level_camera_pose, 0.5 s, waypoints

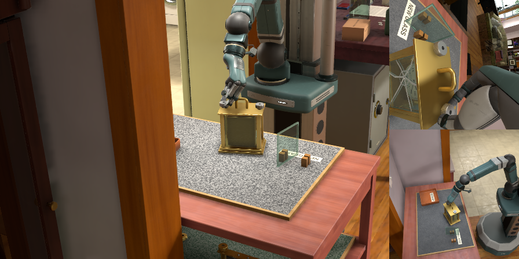R 52 735 1719, -47 88 -4, 29 11 -95, 9, tips 18 29 124, 15 62 125, 6 45 63. Base. Camera 897, -2 43 90, 100 5 0
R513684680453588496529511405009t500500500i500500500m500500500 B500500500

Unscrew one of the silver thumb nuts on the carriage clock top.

R512683679490599512482510402015t500496500i500505500m500499501
